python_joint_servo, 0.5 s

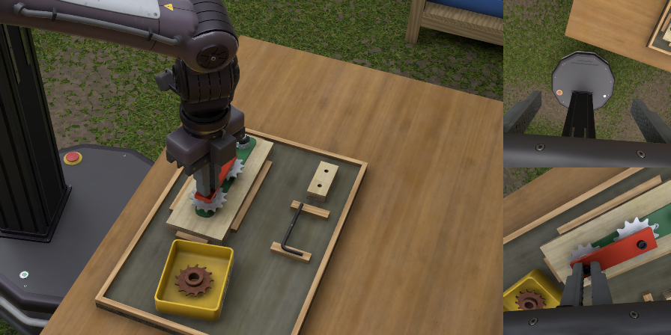R joints 76 75 -100 101 -67 -8 150, 400 -398 80, 0 0 -100, 58 82 0, 9. L joints 149 6 -120 127 -37 36 -148, 308 -9 314, 0 0 -100, 0 -100 0, 110. Torso joints 804. Camera 567 -1182 956, -9 68 -72, 99 14 1
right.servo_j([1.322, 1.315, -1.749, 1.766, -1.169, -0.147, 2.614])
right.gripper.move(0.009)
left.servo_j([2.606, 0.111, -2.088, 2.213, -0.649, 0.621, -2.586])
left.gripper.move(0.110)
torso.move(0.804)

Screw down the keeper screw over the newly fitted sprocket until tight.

right.servo_j([1.322, 1.314, -1.748, 1.765, -1.170, -0.145, 2.613])
right.gripper.move(0.024)
